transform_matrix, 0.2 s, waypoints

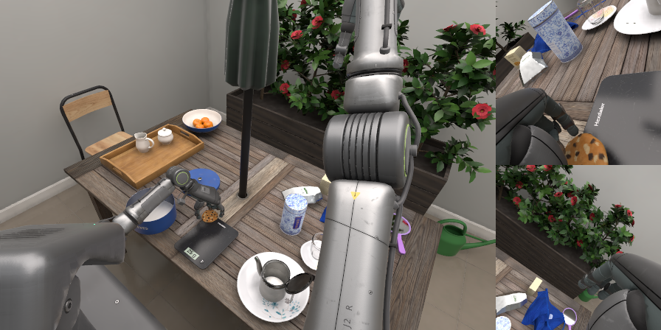R 710 16 1526, 0 0 -100, 100 0 0, 114, tips 18 -13 147, 25 124 148, 5 125 149, -15 125 145, -33 123 122. L 641 400 770, 0 0 -100, -70 71 0, 53, tips 18 -7 148, 18 -104 149, 7 -52 86, -11 -48 76, -26 -47 69. Camera 80 -172 1703, 64 44 -63, 60 -79 5
right matrix: 0.000 1.000 -0.002 0.710 1.000 0.000 -0.002 0.016 -0.002 -0.002 -1.000 1.526; gripper: 0.114; thumb: 0.018 -0.013 0.147; index: 0.025 0.124 0.148; middle: 0.005 0.125 0.149; ring: -0.015 0.125 0.145; little: -0.033 0.123 0.122
left matrix: -0.712 -0.702 0.002 0.641 -0.702 0.712 0.000 0.400 -0.002 -0.001 -1.000 0.770; gripper: 0.053; thumb: 0.018 -0.007 0.148; index: 0.018 -0.104 0.149; middle: 0.007 -0.052 0.086; ring: -0.011 -0.048 0.076; little: -0.026 -0.047 0.069

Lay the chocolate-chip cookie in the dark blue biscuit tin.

right matrix: 0.001 1.000 -0.001 0.710 1.000 -0.001 -0.001 0.016 -0.001 -0.001 -1.000 1.526
left matrix: -0.713 -0.702 0.002 0.641 -0.702 0.713 0.000 0.400 -0.001 -0.001 -1.000 0.770; gripper: 0.051; thumb: 0.018 -0.008 0.148; index: 0.018 -0.102 0.149; middle: 0.007 -0.052 0.088; ring: -0.011 -0.047 0.079; little: -0.026 -0.046 0.071
